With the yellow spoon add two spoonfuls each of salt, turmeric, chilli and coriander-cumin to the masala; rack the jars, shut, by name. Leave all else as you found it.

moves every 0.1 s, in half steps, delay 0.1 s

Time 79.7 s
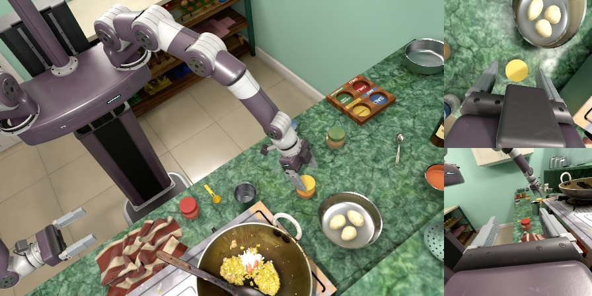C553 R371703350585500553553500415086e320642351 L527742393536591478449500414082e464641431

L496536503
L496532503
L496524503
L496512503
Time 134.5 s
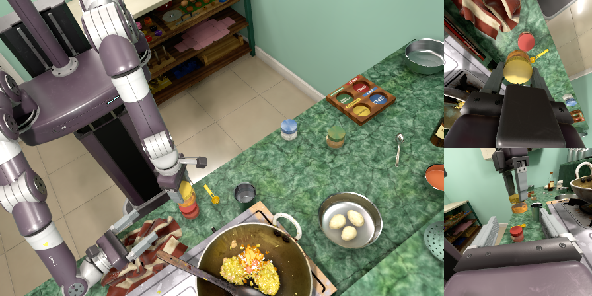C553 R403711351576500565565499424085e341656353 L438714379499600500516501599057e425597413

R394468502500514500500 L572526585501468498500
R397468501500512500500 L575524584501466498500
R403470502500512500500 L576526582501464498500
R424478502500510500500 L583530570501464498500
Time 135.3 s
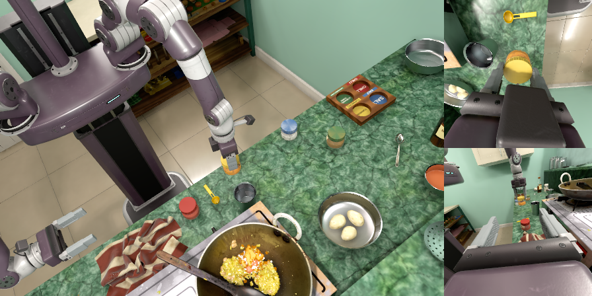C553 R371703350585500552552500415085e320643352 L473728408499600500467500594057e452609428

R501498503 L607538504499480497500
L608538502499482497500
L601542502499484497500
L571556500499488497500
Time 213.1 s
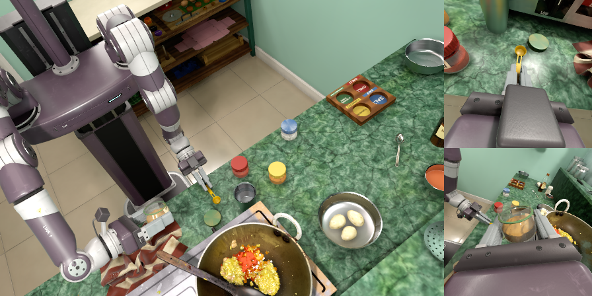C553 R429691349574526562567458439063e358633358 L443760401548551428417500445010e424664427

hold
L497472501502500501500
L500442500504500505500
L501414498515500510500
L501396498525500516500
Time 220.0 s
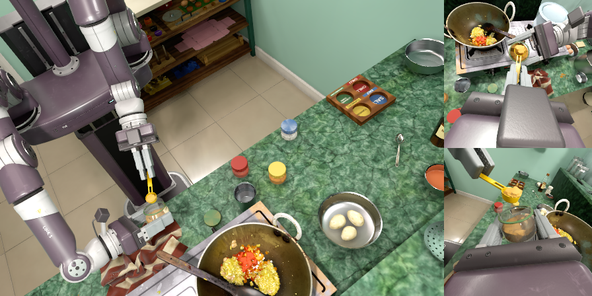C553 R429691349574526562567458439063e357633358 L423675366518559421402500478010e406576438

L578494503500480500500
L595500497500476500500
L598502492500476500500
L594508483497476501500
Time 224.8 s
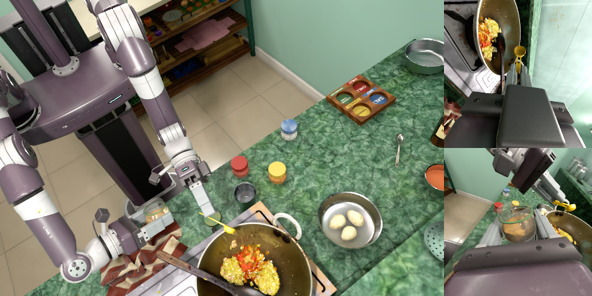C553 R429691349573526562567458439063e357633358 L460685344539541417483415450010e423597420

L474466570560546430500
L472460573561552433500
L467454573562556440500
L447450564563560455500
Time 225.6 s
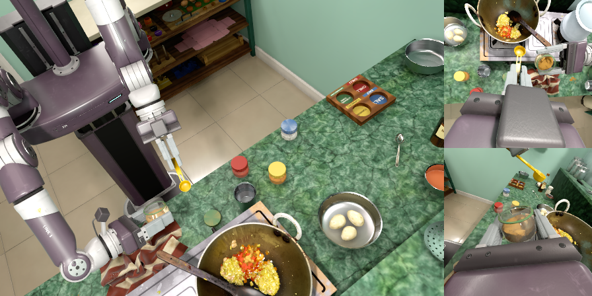C553 R429691349574526562567458439063e357633358 L439669368522580444407500463010e410570442

L411490484547522514500
L450504480535514510500
L483514477523506508500
L500512487512500504500
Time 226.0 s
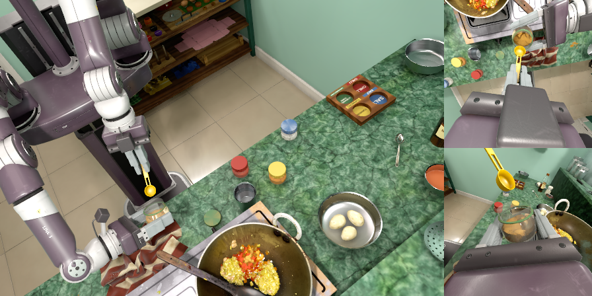C553 R429691348574526562567458439063e358633358 L422667364506596473402501479010e406570435

hold
hold
hold
hold
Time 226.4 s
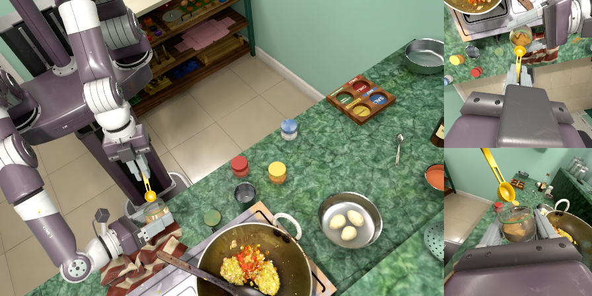C553 R429691349574526562567458439063e357633358 L422669362505597478402500479010e407572431

hold
hold
L499498502
L498500499502500501500
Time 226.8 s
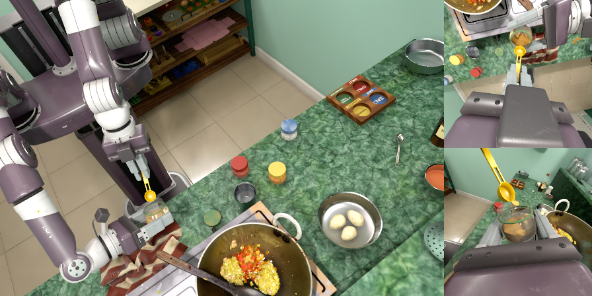C553 R429691349574526562567458439063e357633358 L422669362505597478402500479010e407572431

L499506493504500500500
L503516486508500502500
L506526481511500501500
L509532480511498501500
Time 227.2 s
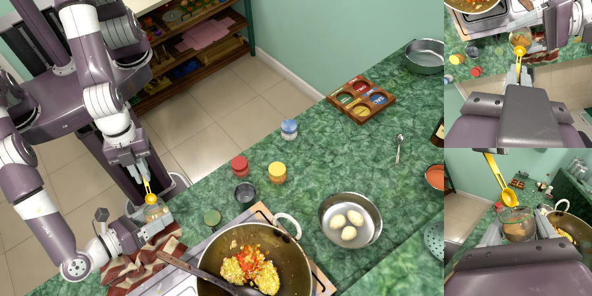C553 R429691349574527562567458439063e357633358 L423671360504598482402500479010e408576424

L509532484506498501500
L507524490
L504514497500500500500
L500506496
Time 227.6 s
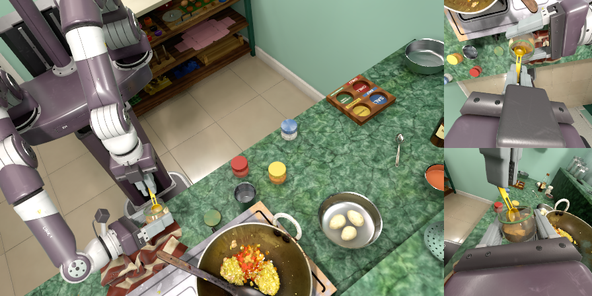C553 R429691348574526562567458439063e357633358 L425678356503599487402500478010e410581419

L501502489
L503498486
L504494484496500500500
L501492485
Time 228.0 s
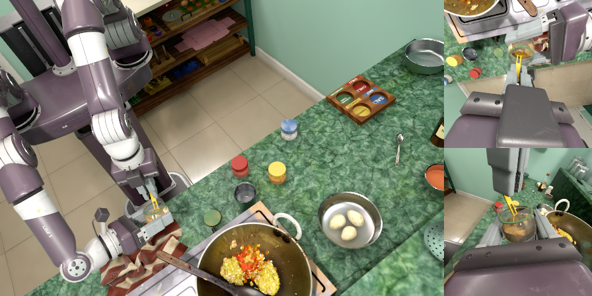C553 R429691349574526562567458439063e357633358 L425678353503599487402500478010e410582417

L499488488
L499488490
L497490494
L496490498500502500500
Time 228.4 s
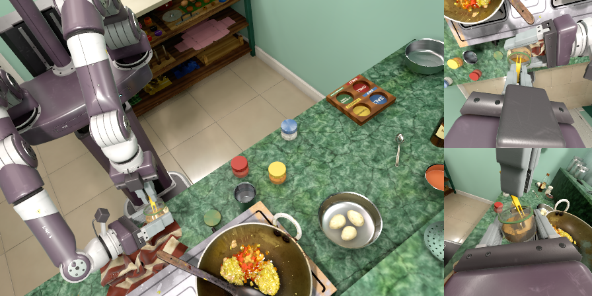C553 R429691349574526562567458439063e357633358 L425676350503599486402500478010e410583416

L495488504503502499500
L495486509
L496486512
L497486514497500501500
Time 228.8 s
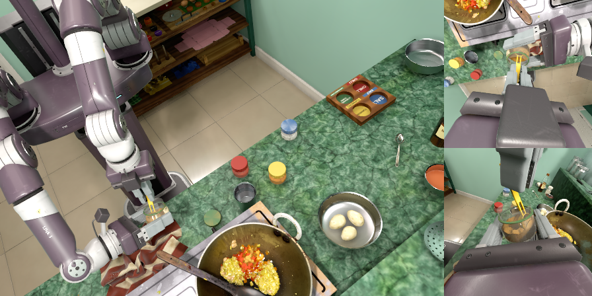C553 R429691349574526562567458439063e357633358 L424674350503599487402501479010e410581417

L496486516491500500500
L497492519479500498500
L496500525463500493500
L494508531451500489500
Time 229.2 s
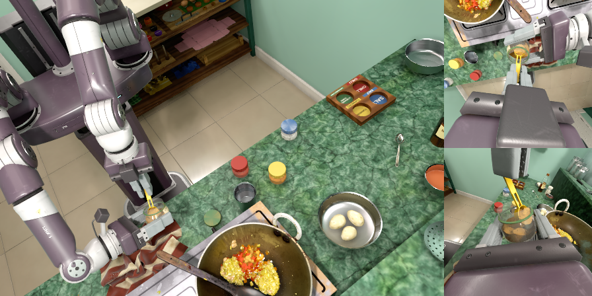C553 R429691348574526562567458439063e357633358 L424673353504598479402500479010e409577422

L494514536443500487500
L494516533440500488500
L495514529440500488500
L496510525447500489500
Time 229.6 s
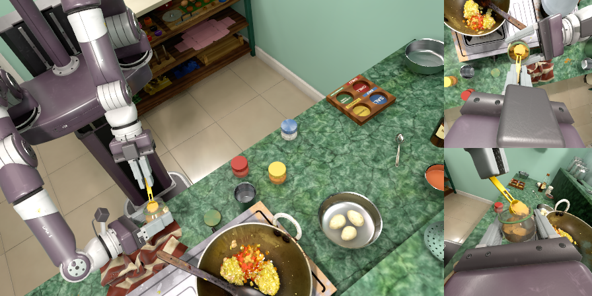C553 R429691349574526562567458439063e357633358 L422676361513577438402500479010e406575435

L495502522455500491500
L495496518469500494500
L497494510486500497500
L499496502496500500500
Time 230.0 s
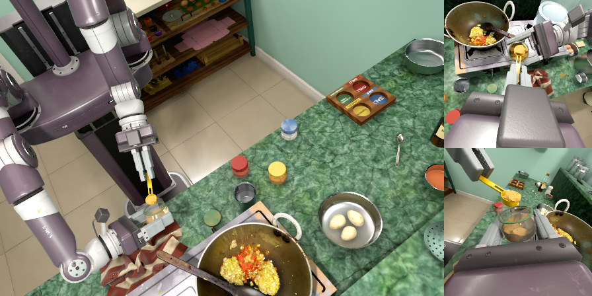C553 R429691349574526562567458439063e357633358 L421677365517557420402500479010e406579435

hold
hold
hold
hold
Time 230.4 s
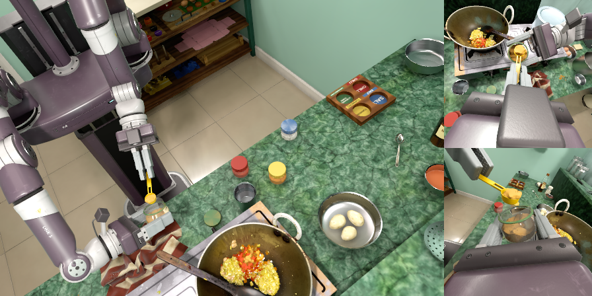C553 R429691349574526562567458439063e357633358 L421677365517555418402500479010e406580435

hold
L506486510498498499500
L519476515498494499500
L551482512500486500500
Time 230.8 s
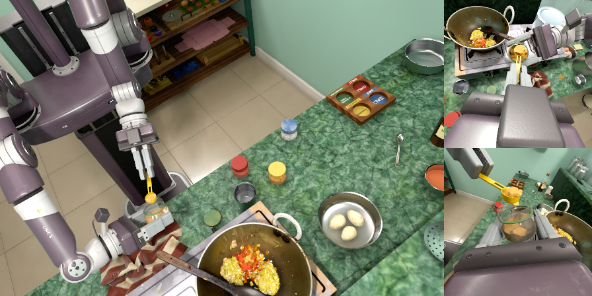C553 R429691349574526562567458439063e357633358 L423675366518555418402500478010e407578437

L580494504500480500500
L595500497500476500500
L600502493500474500500
L594508483499476502500
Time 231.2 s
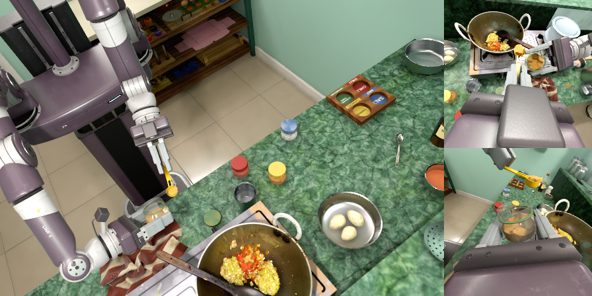C553 R429691349574527562567458439063e357633358 L440674366529555422407499464010e413579436

L582516470496480503500
L570524451494482506500
L558532438493486510500
L548536433492488511500
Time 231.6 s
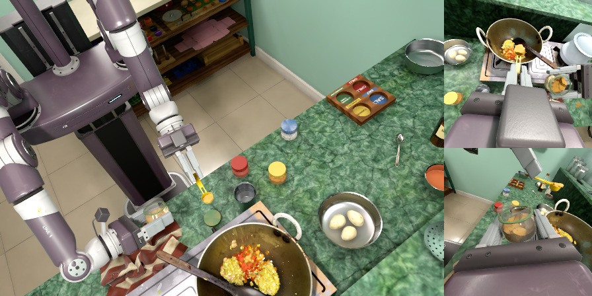C553 R429691349574527562567458439063e357633358 L456678359538555425412496453010e419584430

L541536429489488512500
L534536432483484518500
L527534437475478530500
L511524454460468549500
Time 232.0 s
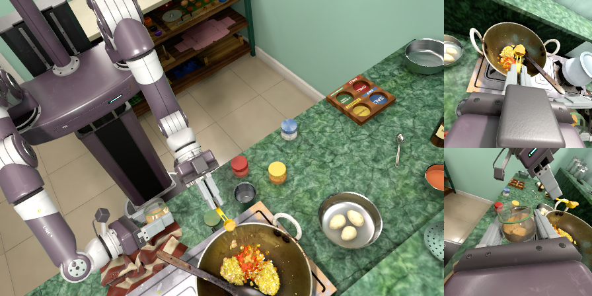C553 R429691349574527562567458439063e357633358 L467688342540552424421478443010e427600417

L496512470447460564500
L490506481440460572500
L491502484441462575500
L494500485443466576500
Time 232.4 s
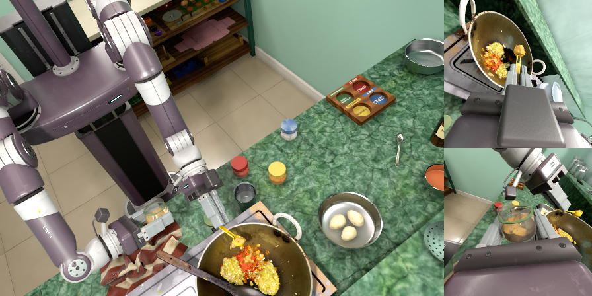C553 R429691349574526562567458439063e357633358 L467691335541540418462426445010e427608414

L500496487440468577500
L503494490440470577500
L506494494441472579500
L509496496441476579500
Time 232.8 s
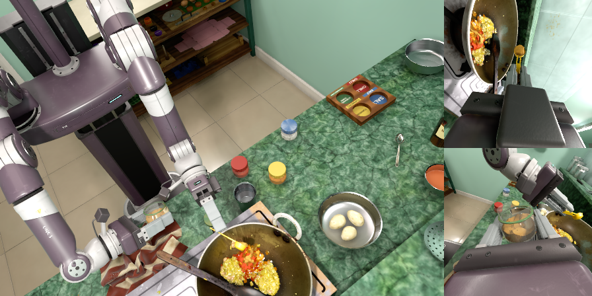C553 R429691349574526562567458439063e357633358 L468690332543525413523404483010e428615412

L512496499441480579500
L514498503438482580500
L516500504439484579500
L515504506447490569500
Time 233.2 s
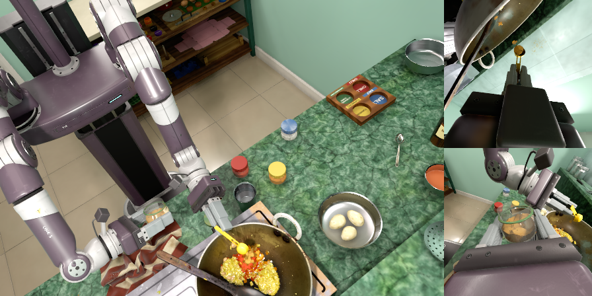C553 R429691349574526562567458439063e357633358 L471690332545511411573438529010e430623411

L512504507456494556500
L506502506473496533500
L503498504
hold
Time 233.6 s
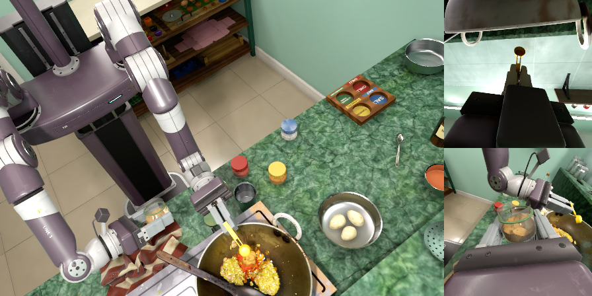C553 R429691349574526562567458439063e357633358 L473691332547502412586476545010e431628411

hold
L499498502
hold
hold
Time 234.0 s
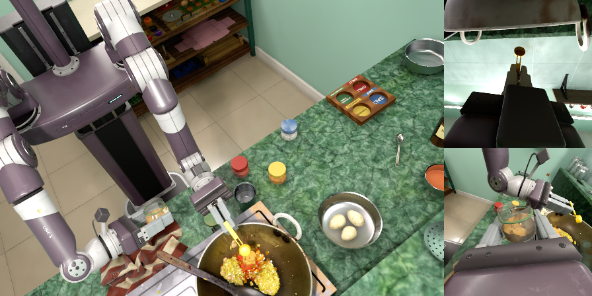C553 R429691349574526562567458439063e357633358 L473691332547502412586476545010e431628411

hold
hold
hold
hold
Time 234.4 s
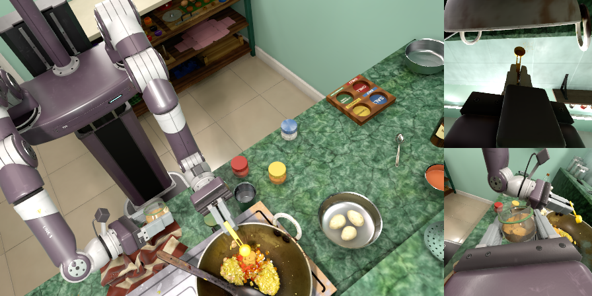C553 R429691349574526562567458439063e357633358 L473691332547502412586476545010e431628411

hold
L488492505523504474500
L476484510547508443500
L470484513556512430500
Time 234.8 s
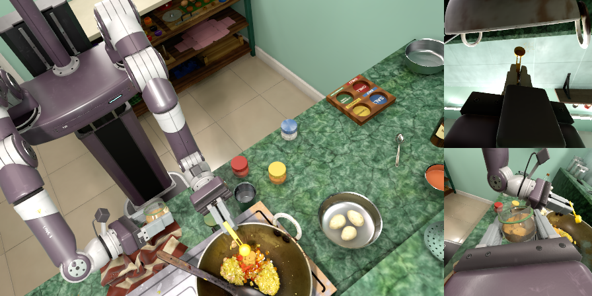C553 R429691349574526562567458439063e357633358 L472690333546507411582459539010e430622412

L469486515561514426500
L473488517563518422500
L476492519560524423500
L478498529560528423500
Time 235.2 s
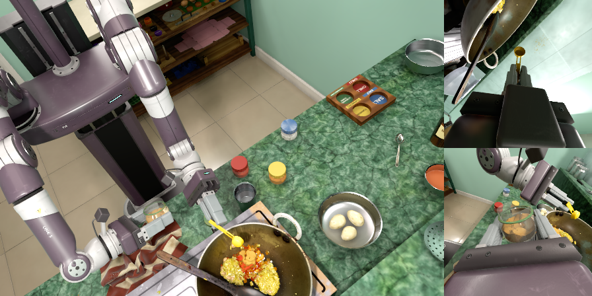C553 R429691349574526562567458439063e357633358 L466688335544521412552415506010e427613413

L476506539559528425500
L472522555553528431500
L468540571546528436500
L468556580535524448500
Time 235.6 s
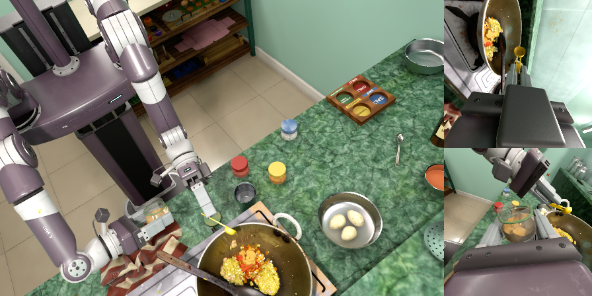C553 R429691349574526562567458439063e357633358 L460691346541537416490411456010e425605417

L468566585525518459500
L467568587522516464500
L468568588522516464500
L468572588522516464500
